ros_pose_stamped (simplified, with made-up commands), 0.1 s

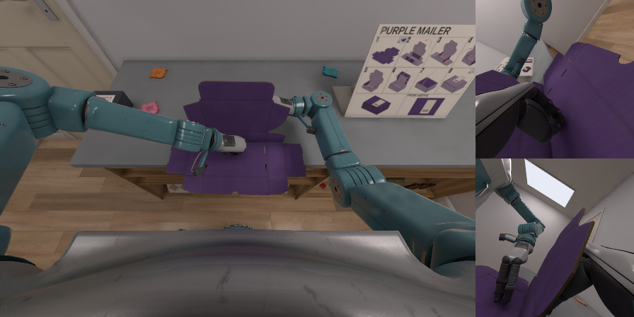R 507 -47 865, -20 79 -58, 13 61 78, 96, tips 14 -17 119, 21 106 124, 4 106 125. L 437 9 778, 29 -2 -96, -14 99 -6, 0, tips 12 -38 120, 22 -45 124, 4 -51 125. Base. Head 0 63. Camera 155 -1 1280, 45 0 -89, 0 -100 0
right_pose: {position: {x: 0.5074, y: -0.0468, z: 0.8646}, orientation: {x: -0.014, y: -0.890, z: -0.440, w: 0.117}}
right_gripper: {position: 0.0960}
right_thumb: {thumb_x: 0.0142, thumb_y: -0.0168, thumb_z: 0.1189}
right_index: {index_x: 0.0212, index_y: 0.1057, index_z: 0.1242}
right_middle: {middle_x: 0.0041, middle_y: 0.1064, middle_z: 0.1253}
left_pose: {position: {x: 0.4375, y: 0.0088, z: 0.7779}, orientation: {x: -0.075, y: 0.986, z: -0.021, w: 0.147}}
left_gripper: {position: 0.0000}
left_thumb: {thumb_x: 0.0119, thumb_y: -0.0384, thumb_z: 0.1201}
left_index: {index_x: 0.0215, index_y: -0.0446, index_z: 0.1237}
left_middle: {middle_x: 0.0038, middle_y: -0.0506, middle_z: 0.1252}
base: {forward: 0.0000, left: 0.0000, turn_left: 0.000}
head: {pan: 0.000, tilt: 1.101}

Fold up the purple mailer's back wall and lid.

right_pose: {position: {x: 0.4973, y: -0.0414, z: 0.8611}, orientation: {x: 0.000, y: -0.900, z: -0.424, w: 0.096}}
right_thumb: {thumb_x: 0.0182, thumb_y: -0.0159, thumb_z: 0.1195}
right_index: {index_x: 0.0212, index_y: 0.1056, index_z: 0.1243}
left_pose: {position: {x: 0.4350, y: 0.0134, z: 0.7679}, orientation: {x: -0.071, y: 0.978, z: -0.034, w: 0.193}}
left_thumb: {thumb_x: 0.0133, thumb_y: -0.0395, thumb_z: 0.1204}
left_index: {index_x: 0.0217, index_y: -0.0476, index_z: 0.1248}
left_middle: {middle_x: 0.0039, middle_y: -0.0499, middle_z: 0.1250}
base: {forward: 0.0000, left: 0.0002, turn_left: 0.000}
